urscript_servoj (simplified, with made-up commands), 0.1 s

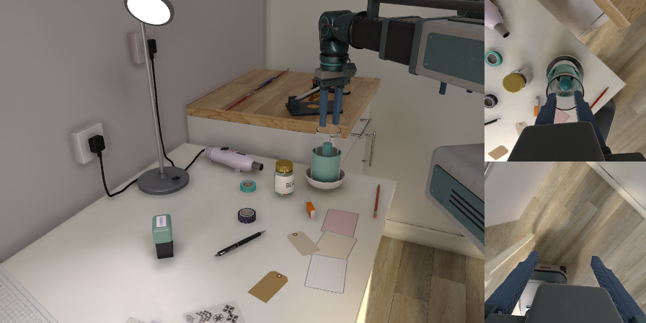R joints 0 178 165 0 -90 0, 794 -169 191, 0 0 -100, 0 -100 0, 80. L joints 13 71 89 0 -89 0, 599 301 191, 1 0 -100, 23 -97 0, 27. Torso joints 691. Camera -338 618 556, 89 -8 -44, -11 -99 -3
right: servoj([-0.0005, 0.178, 0.165, 0.0001, -1.5706, 0.0004])
right: rq_move(0)
left: servoj([0.2343, 0.071, 0.089, 0.0008, -1.5593, -0.0034])
left: rq_move(170)
set_torso([0.691])

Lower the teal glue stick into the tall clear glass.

left: servoj([0.2156, 0.062, 0.080, -0.0019, -1.4886, 0.0009])
left: rq_move(43)
